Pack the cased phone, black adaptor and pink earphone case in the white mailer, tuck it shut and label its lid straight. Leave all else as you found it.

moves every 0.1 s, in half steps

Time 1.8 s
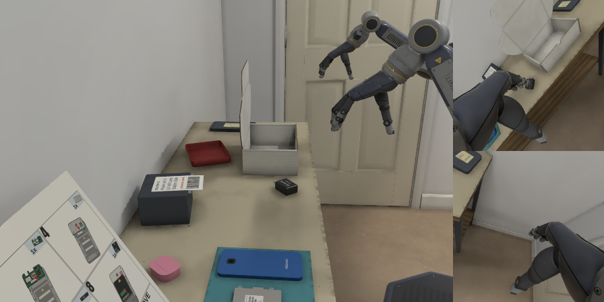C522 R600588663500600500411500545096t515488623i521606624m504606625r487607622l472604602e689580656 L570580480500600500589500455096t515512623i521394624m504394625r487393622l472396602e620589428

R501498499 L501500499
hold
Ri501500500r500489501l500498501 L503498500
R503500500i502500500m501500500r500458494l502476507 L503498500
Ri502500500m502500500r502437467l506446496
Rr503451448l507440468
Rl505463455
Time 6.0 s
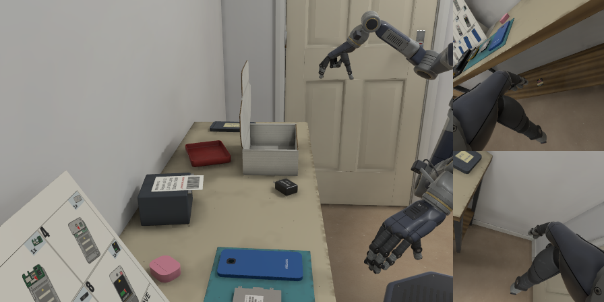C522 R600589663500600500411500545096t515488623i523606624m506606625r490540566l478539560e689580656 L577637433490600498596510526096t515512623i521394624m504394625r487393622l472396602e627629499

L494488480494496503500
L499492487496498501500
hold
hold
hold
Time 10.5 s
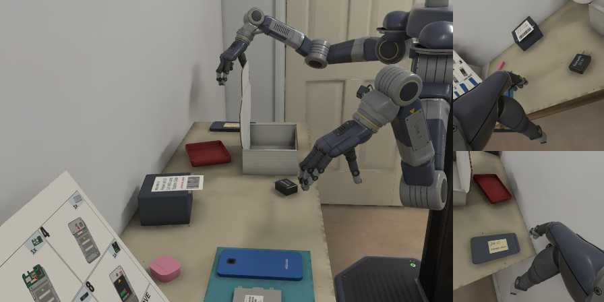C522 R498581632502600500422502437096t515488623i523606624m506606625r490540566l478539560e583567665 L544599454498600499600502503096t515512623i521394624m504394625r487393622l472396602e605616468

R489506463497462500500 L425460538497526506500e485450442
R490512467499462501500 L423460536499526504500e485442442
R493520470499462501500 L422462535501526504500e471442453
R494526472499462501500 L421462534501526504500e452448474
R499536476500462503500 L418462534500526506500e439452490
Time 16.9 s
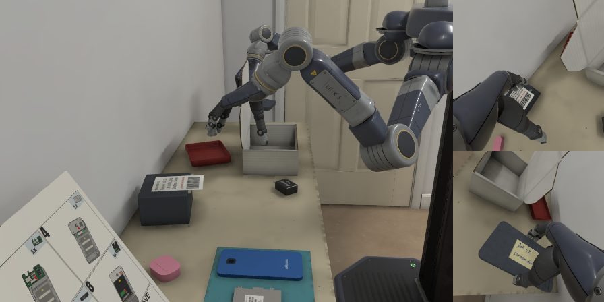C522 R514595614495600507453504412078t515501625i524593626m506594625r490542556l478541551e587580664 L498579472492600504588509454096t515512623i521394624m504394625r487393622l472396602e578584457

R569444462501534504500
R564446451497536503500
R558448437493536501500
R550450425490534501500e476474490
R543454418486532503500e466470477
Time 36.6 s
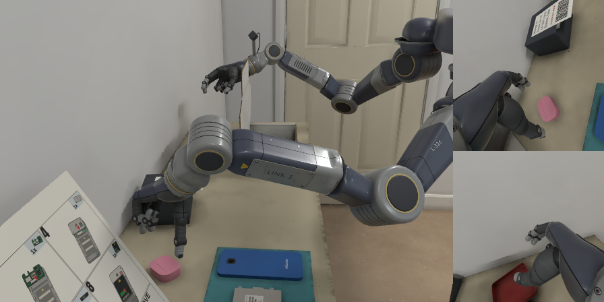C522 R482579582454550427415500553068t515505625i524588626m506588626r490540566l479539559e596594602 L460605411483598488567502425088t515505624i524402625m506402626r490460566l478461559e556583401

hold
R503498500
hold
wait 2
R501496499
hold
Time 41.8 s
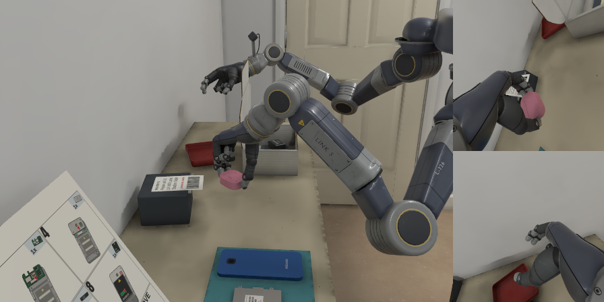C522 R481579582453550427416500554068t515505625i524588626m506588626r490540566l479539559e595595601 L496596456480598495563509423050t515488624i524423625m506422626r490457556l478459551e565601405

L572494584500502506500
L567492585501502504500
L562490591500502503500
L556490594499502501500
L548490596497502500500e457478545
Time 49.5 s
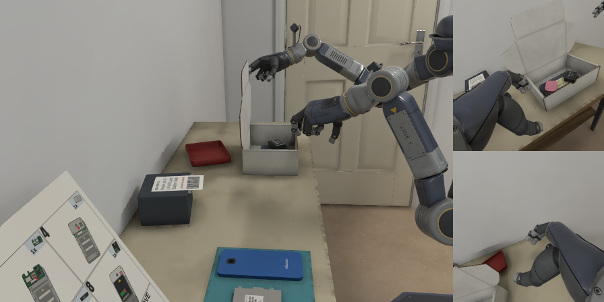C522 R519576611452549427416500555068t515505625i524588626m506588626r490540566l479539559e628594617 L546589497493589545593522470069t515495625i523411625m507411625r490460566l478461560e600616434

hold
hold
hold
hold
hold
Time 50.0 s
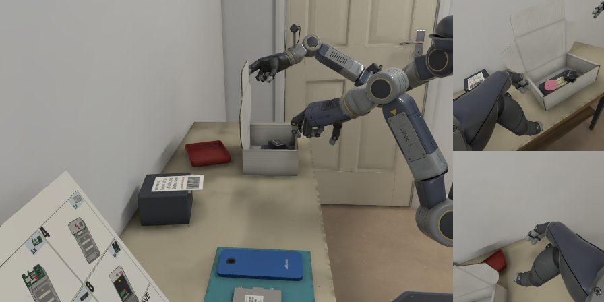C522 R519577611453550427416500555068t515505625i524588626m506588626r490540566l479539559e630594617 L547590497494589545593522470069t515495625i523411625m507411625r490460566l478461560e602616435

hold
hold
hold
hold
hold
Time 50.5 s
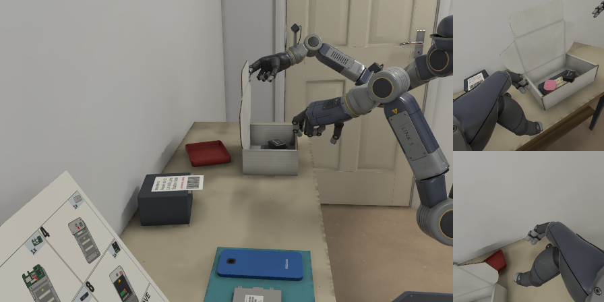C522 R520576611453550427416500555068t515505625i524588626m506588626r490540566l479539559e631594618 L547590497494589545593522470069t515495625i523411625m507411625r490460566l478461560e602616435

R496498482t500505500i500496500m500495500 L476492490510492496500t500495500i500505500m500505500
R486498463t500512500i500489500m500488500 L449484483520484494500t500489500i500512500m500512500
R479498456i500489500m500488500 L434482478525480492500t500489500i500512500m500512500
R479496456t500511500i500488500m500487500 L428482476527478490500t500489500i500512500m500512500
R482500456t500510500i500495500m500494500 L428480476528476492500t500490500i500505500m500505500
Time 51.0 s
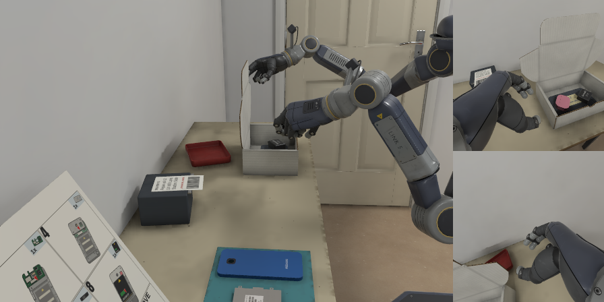C522 R515576602453550427416500555040t515519625i524574626m506573626r490540566l479539559e628594616 L531585493491579561598518490040t515482625i524427626m507426625r490460566l478461560e600615435

R485506456500498500500t500504500i500494500m500495500 L429480477528476492500t500492500i500505500m500505500
R487508459t500503500 L429480477528476492500t500497500i500503500m500504500
R490508465t500501499m500497499 L431482478528476492500m500501500
R494506480t500508498i500496499m500495498r500500498l500501499e496500499 L431482478528476492500t500493498i500505499m500504499r500500499l501500499
R499500493t500501500i500499500m500499500r500501500l500501500 L431482478527476493500t500499500i500501500m500501500r500499500l501500500
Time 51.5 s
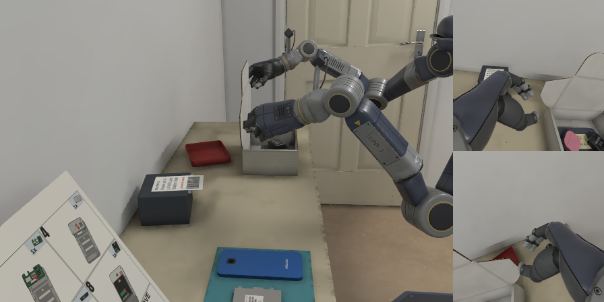C522 R512579594453550427416500554026t515526623i524568625m506567624r490540565l479539559e625596614 L511580487482562577598509515027t515474624i523432625m506431625r490460566l479461559e595612437

Rm500501501r500500501l500500501 L435484486524478493500r500500501
Rr500500501 L443488497521480493500r500500501e482484507
Ri500501500m500501500 L457498517517486494500
L473504532511490497500
L489504525
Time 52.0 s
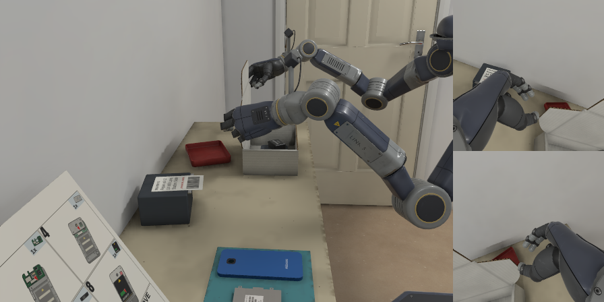C522 R512578594453550427416500554030t515524624i524569626m506569625r490540566l479539560e625595614 L498578491475550583596500529029t515476625i523431625m507431625r490460566l479461560e591609441

hold
L501500499
hold
R501498493 L503500503
R497500469 L508498528
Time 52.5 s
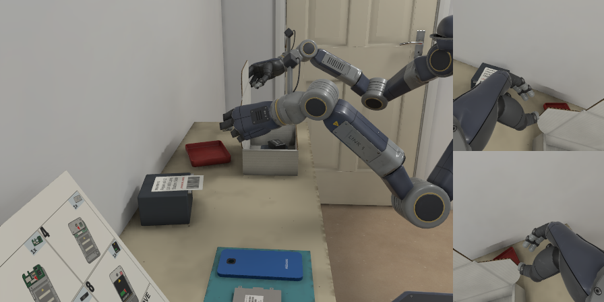C522 R512578593453550427416500554030t515524624i524569626m506569625r490540566l479539560e625595614 L498579492474550583595500530029t515476625i523431625m507431625r490460566l479461560e591609441

R495500443 L512498552
R493498439 L511498557
R495496449 L510498547
R499498470 L507498527
R501498490
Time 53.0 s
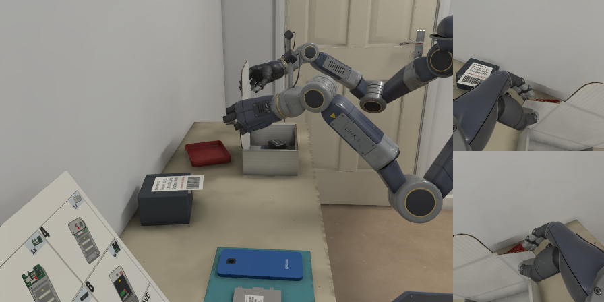C522 R510578581453550427416500554030t515524624i524569625m506569625r490540566l479539560e622597611 L500578504474550583596500530029t515476625i523431625m507431625r490460566l479461560e590609447

L503498500
hold
Rt500505500i500495500m500496500 Lt500495500i500505500m500504500
Rm500495500 Lt500494500m500505500
Rt500505500i500494500m500495500 Lt500494500i500506500m500505500
Rt500505500i500494500m500495500 Lt500495500i500506500m500505500
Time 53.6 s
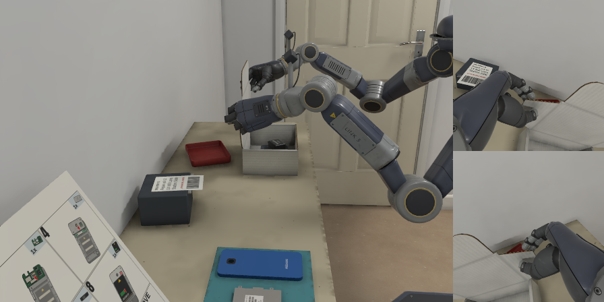C522 R510578581453550427416500554019t515529624i524564626m506564625r490540566l479539560e622597611 L500578504474550583596500530018t515470625i524437626m506436625r490460566l479461560e590609447

Ri500494500m500495500 Lt500495500i500506500m500505500
Rt500504500i500494500m500495500 Lt500495500i500506500m500505500
Rt500504500i500494500m500495500 Lt500495500i500506500m500505500
Rt500504500i500494500m500495500 Lt500495500i500506500m500505500
Rt500505500i500494500m500495500 Lt500495500i500506500m500505500
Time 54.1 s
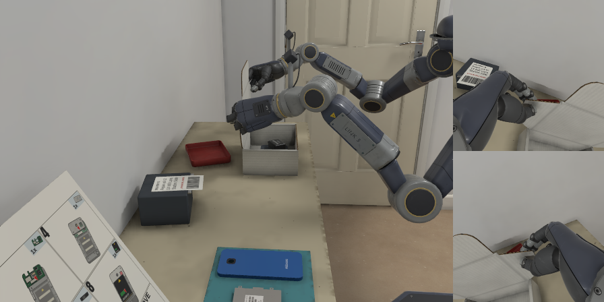C522 R510578581453550427416500554006t515535624i524555626m506557626r490540566l479539560e622597611 L500578504474550583596500530004t515463625i524446626m507443626r490460566l479461560e590609447

Rt500505500m500494500 Lt500498499i500502499m500501499
Rt500501499m500499499 Lt500494497i499503498m499502498r500500499l500500499
Rt500505498i499497498m500497498r500500499l500500499 Lt501489496i498505497m499504498r500500497l500500498
Rt501511496i498495498m500495497r500500497l501500497 L501500499500498500500t502484494i499504497m500505498l500500497
Rt501513496i498495498m499494497 Lr500500497
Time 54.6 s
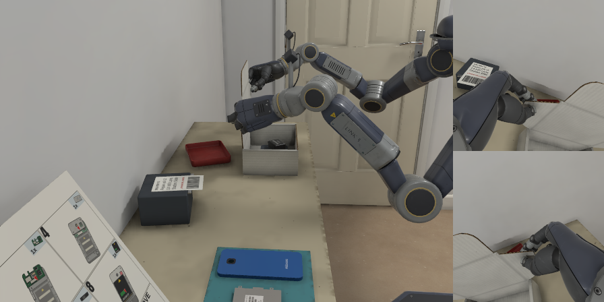C522 R510578581453550427416500554000t515538624i523551625m507554625r490540564l479539558e622597611 L500578504474550582595500530000t515462624i523449625m506446624r490460564l479461557e590609447

R504498499r500500497l501501497 L503500500500498500500t502485495r500500497l501499497
R510498496501510499500t501512496i499494498m499493497r500500497l501500497 L510500499500490500500t502487496r500500497
R517500492501520499500r500500497l500500498e511506503 L518498499499480499500t502489496m499506497r500500497l501499498
R524500487503526497500r500500497l500500498e513512499 L525498503499472499500r500500497l500500498
R527500485503532497500r500500497l500500498e504516490 L530498507497468500500
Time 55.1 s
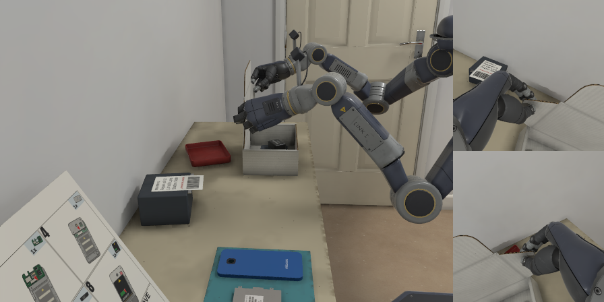C522 R513578580443552436425500567000t515538624i524550625m506555626r490540560l479539554e624599611 L503579504461551576589500546000t515460624i524448625m507444625r491460559l479460553e592611449

R527500479503534497500 L531498511496466499500m499508496r500499497l500500498
R526498475503534497500t502512496m500492496r500501498l500501498 L531498514497466497500
R523498469504534496500 L532498521497466497500
R524500462503534494500 L534498528497466497500t503491497m499510495r499499499l500499499
R523500455501532496500t503510497i498493497r499501499l500501499 L534498534497468497500
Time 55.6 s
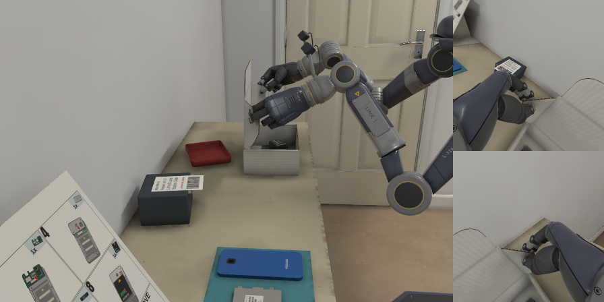C522 R519579575427555460452500588000t515540624i524552626m507554625r491541557l479540552e621602606 L510579507440555558569500572000t515460623i524447625m506445624r490459557l479459551e592612458

R521502453503530497500e456490473 L532500538497470497500e486480542
R520504452503526497500e458488474 L531504540497474497500i498507498m500506497r500498499l500499500e487480538
R520510455501520496500t500511496m499496498r500501499l500501499 L534508537497480497500
R530522465500510500500 L541520524500490500500i498507498m500503499
R541534476497500506500m500498499r500502499 L545532512503500506500
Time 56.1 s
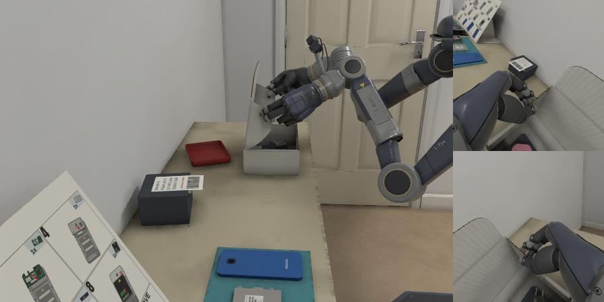C522 R526581568420554475470499595000t517538624i525555627m506551624r490542556l478542551e614602599 L519581514429555545554500584000t517461624i524445626m506448623r490457556l478458551e592610467

R543544483496494513500 L545544500508506511500
R538552487494490517500e592566491 L538550496513508516500
R533556490491488520500e608568481 L533554496513510518500
R525554492490488521500e613566464 L525552497514512520500
R518546493493490518500e598554457 L518544499513510516500
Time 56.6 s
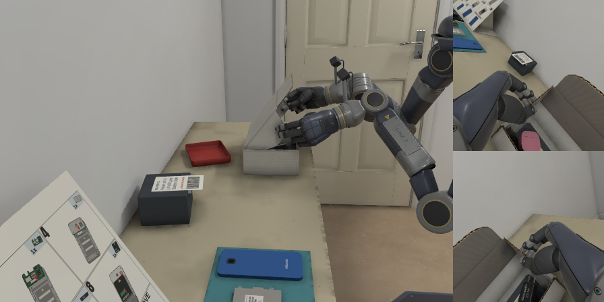C522 R536592567413536467464500593001t516537624i525554626m507553625r490543556l478542550e639619594 L528592512424536554559500581001t516462624i524445626m506446624r490457556l478458551e612625457

R510534493494492514500e572536456 L511534500510508513500
R504520493496494507500 L507520501
hold
L500506503
R499506493
Rt501511497i497492497m499497499
R500506494t500504499i499497499m500499499
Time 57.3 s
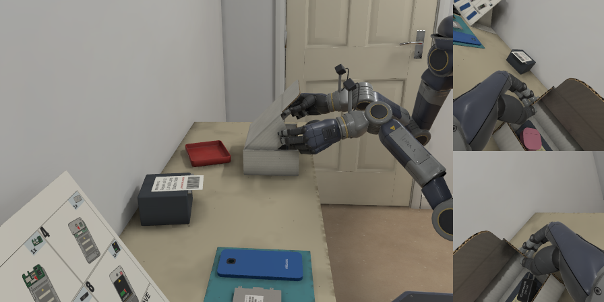C522 R537594566411530465463500593002t515536625i525554626m507553625r490543556l478542550e649625588 L529595512423531557560501580002t516463624i524445626m506446624r490457556l478458551e620628454

Rt500499500i500501500m500501500
R501504496t500498500i500502500m500502500
R507502499t500497500i500503500m500504500 Lt500487496i498509497
R528496514t500496500i500504500m500505500
R551486531t500489500i499513499m500512500r500498504l500498504e552508488
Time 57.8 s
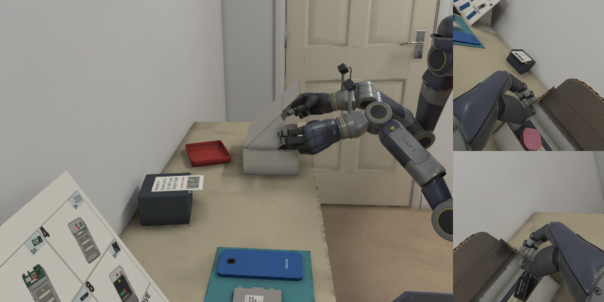C522 R541594568412531463461500592015t516529625i525559627m507559625r490543556l478542550e653626586 L529595512424530557560501580001t516463624i524446626m506447624r490457556l478458551e620628454

R548478551501500499500t500481499i500519499m500518500r500499503l500499503e545496512
R529474561504498496500t500476499i499522499m500520501r500498506l501498505
R501466552513492487500t500480499i499520499m500522500r500499504l501499502
R479456538518488482500t500490500r500500504l500500502
R462450524523486477500r500500502l500500502e420408616
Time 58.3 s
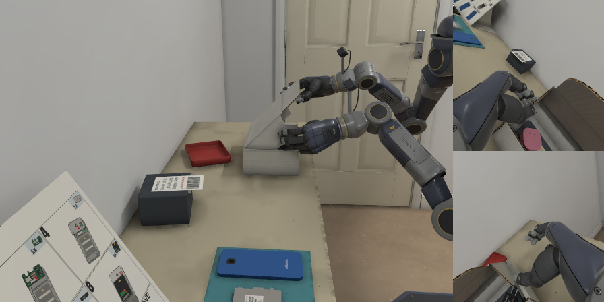C522 R543586582418543462456495589069t515504624i524588625m507588625r490541563l478540556e653617602 L529595512424531557560501580001t516463624i524446626m506447624r490457556l478458551e620628454

R456448515526486477500i500502500r500500502e416396597
R456446507526486477500r500500502e418394573
R456446501526484477500r500500502l500500502e422398552
R456446490524484479500r500499501e425400535
R458448480524482479500r500499501e428402521
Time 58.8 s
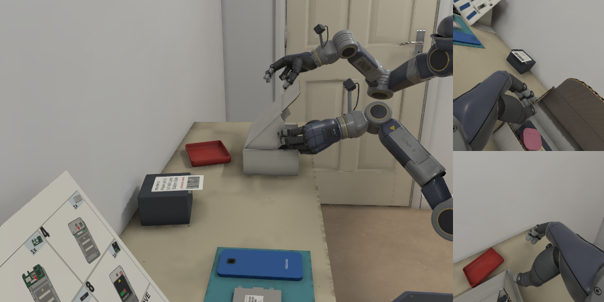C522 R531572582436568464441486579070t515504625i524589625m507589625r490541566l478540559e631589621 L529595512424531557560501580001t516463624i524446626m506447624r490457556l478458551e620628454

R461448469526480480500l501500501e429406505
R462446459524478482500e431412493
R465448448523478483500e434418481
R468450439523476483500e435422471
R472456435521474485500e439426464
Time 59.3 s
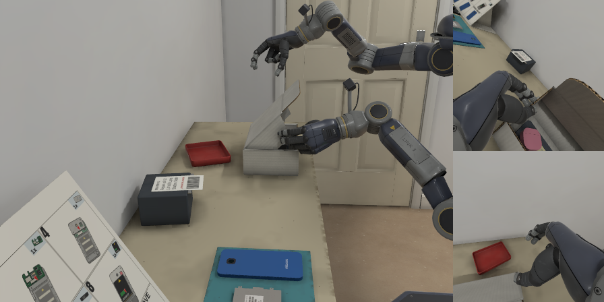C522 R521559569457585470422482560070t515504625i524589625m507589625r490540566l479539559e612564618 L529595512424531557560501580001t516463624i524446626m506447624r490457556l478458551e621627454

R478462435520476483500
R482472439521476482500 Lt499487496i498508497
R485482442523476483500
R490492445523476483500
R496498448523476483500
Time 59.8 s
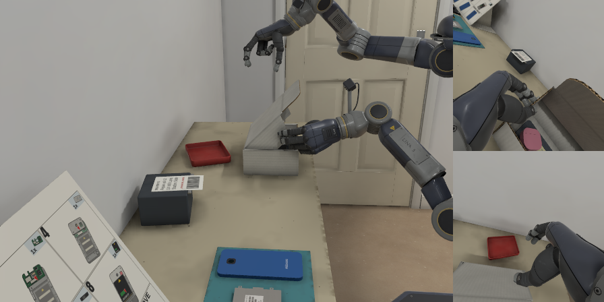C522 R518555553479596481408487537070t515504625i524589625m507589625r490540566l479539559e599550606 L529595512424531557560501580001t516463625i524446626m506447624r490457556l478458551e620628454

R499506450521476482500
R502514448521476482500e475474457
R506522441520478480500e473474450
R512526432518480482500
R517530432513484485500
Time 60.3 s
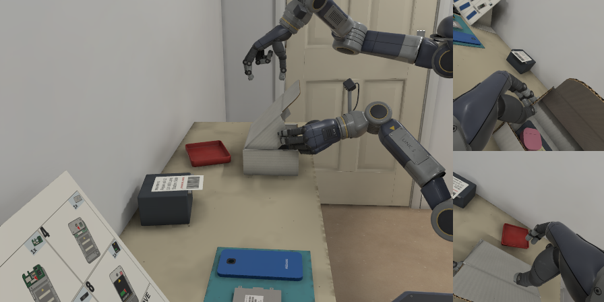C522 R520560538499600497401499515070t515504625i524589625m507589625r490540566l479539559e592543593 L529595512424531557560501580001t516463625i524446626m506447624r490457556l478458551e620628454

R519528439507490487500
R513518465503496492500
hold
R503500500
hold
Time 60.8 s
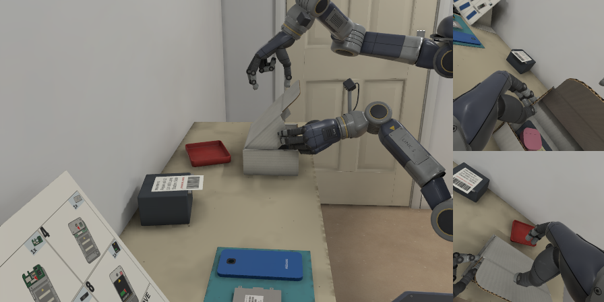C522 R522564532504600499401504512070t515504625i524589625m507589625r490540566l479539559e589543587 L529595512424531557560501580001t516463625i524446626m506447624r490457556l478458551e620628454

hold
R501498499
R510504499500502500500
R525516497500504500500
R534524497
R535528496500502500500
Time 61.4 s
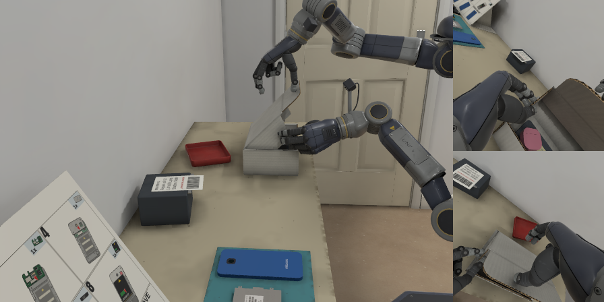C522 R527568531504600499401504514069t515505625i524589625m507589625r490540566l479539559e589546589 L529595512424531557560500580001t516463625i524446626m506447624r490457556l478458551e620628454

R533530496500502500500e506514517
R527536496t500499500e504512513 L501502501500502500500
R521540496t500498500
R516546499t499498500
R508548500501500504500
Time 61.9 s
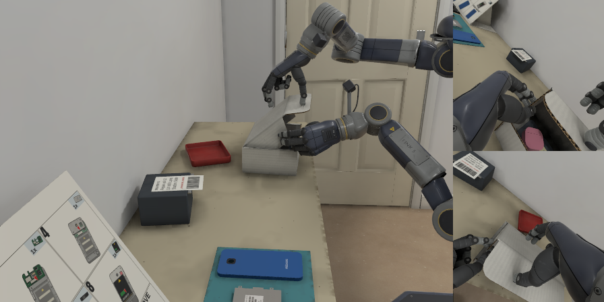C522 R532578530504600499401504515071t516503625i524589625m507589625r490540566l479539559e590550593 L529596512424531557560500580001t513463625i523446626m506448624r490457556l478458551e621628454

R503546500501500507500
R503534500501500507500 Lt504487496
R503518500
hold
Rt498500499
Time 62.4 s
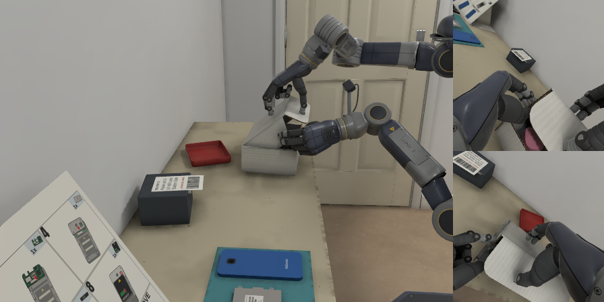C522 R532583530501600499401501515070t515504625i524589625m507589625r490540566l479539559e591555594 L529596512424531557560500580001t513463625i523447626m506448623r490457556l478458551e621628454

hold
Lt502493498i500503499m500501500
Rt499500500 L503496497t499500500i500501500m500500501
Rt499500501 L506496497t500501500i500498500m500498500
Lt500502500i500497500m500497500
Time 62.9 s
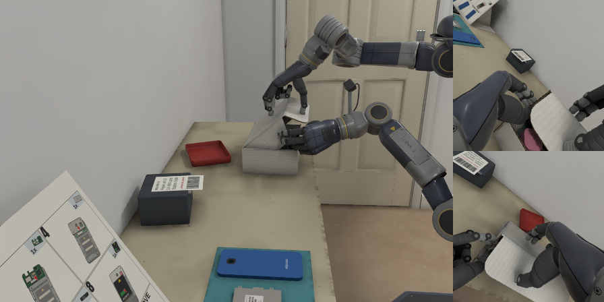C522 R532583530501600499401501515071t514503624i524589625m507589625r490540566l479539559e591555594 L530595512424530557560501580004t513466625i524445626m506447624r490457556l478458551e621628454

L516496485t501503500i500496500m500495500
L533490459t501507500i500491500m500491501r500501502l500501501
L533484431500502497500t502509499i500489500m500489501r500503503l500500503
Rt500503500 L516476411497508497500t501506499r500501505l500501503
Rt500504500 L498470409493516496500t501502499r500501503l501502506
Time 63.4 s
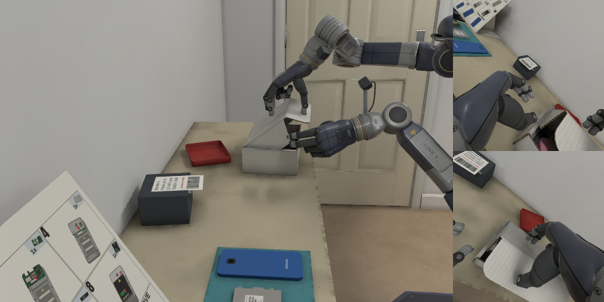C522 R533583530501600499401501515072t515502624i524589625m507589625r490540566l479539559e591555594 L535591496427533560564501577027t515475624i524433626m506434625r490459560l478459554e631630451

R499502501 L485466416490526493500m500498501r500500502
Rt500505500 L481464426489534491500m500499500r500500502l500500503
Rt500505501 L480466438487536493500t500499500m500499500r500500502l500500502
Rt500506501 L482468456486536494500i500500499r500500502e430476452
Rt500507501 L479468473486536494500r500500502
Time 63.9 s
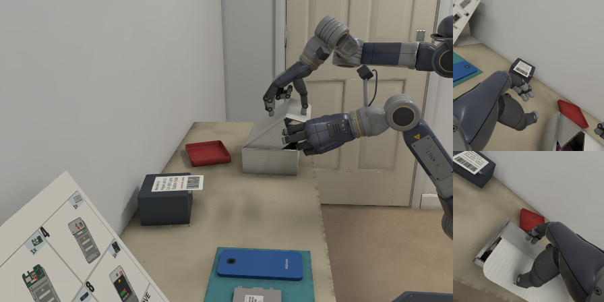C522 R533583530501600499401501515072t515502624i524589625m507589625r490540566l479539559e591555594 L530582479451545575584503553026t515474624i524433625m506433625r490459563l478461559e621627444

L477466497486536497500r500500502
Rt500507500 L473464527486536500500r500500502
Rt501507500 L469468559486534503500
L466472588489530506500r500501501
L461484600490528507500
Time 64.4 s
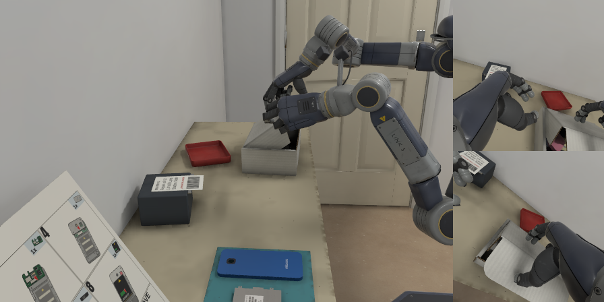C522 R533583530501600500401501515070t515504624i524589625m507589625r490540566l479539559e591555594 L522574493475554580597510523026t515474624i524433625m506433625r490460566l478461559e601616436

L454500602490530504500
L449520596493530501500
L443538587493532499500
L437552579494532497500
L435560570493532496500
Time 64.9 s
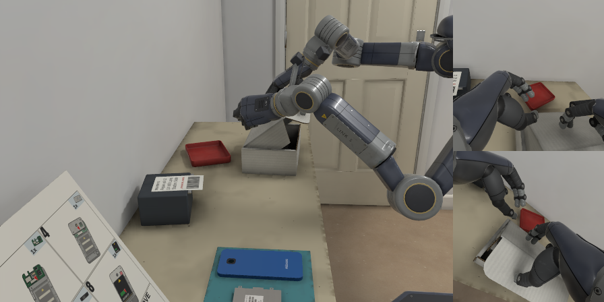C522 R533583530501600500401501515070t515504624i524589625m507589625r490540566l479539559e591555594 L509582515498560580599510495026t515474624i524433625m506433625r490460566l478461559e587606442

L437566562494530494500
L440568556496528493500
R499500501 L446566551494524494500
L459556544496520496500
Rt501506501 L469548539496516496500
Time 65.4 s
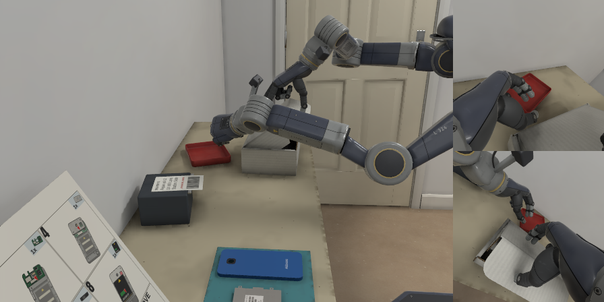C522 R533583530501600500401501515070t515504624i524589625m507589625r490540566l479539559e591555594 L493600531524563574594503467026t515474624i524433625m506433625r490460566l478461559e576592454

L474544537496514496500
L491540537497510497500
L508532534499506499500
Rt500505500 L527522521
R500502500501500504500 L535510510
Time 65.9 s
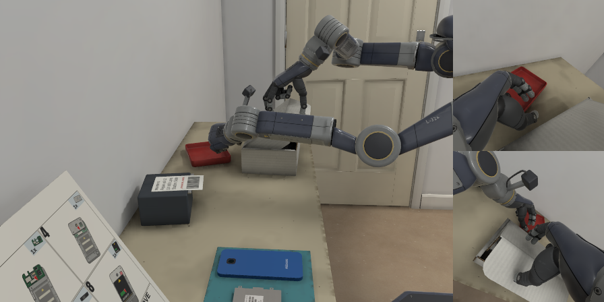C522 R533583530501600499401501515069t516505625i524589625m507589625r490540566l479539559e591555594 L493608539530564571592500460026t515474624i524433625m506433625r490460566l478461559e574585463

R503508500501504507500 L527506502500500500500
R506516500503508511500
R504522501504512516500
R503524503504512518500t501506500e501506504 Lt500505501
R494526503503506517500
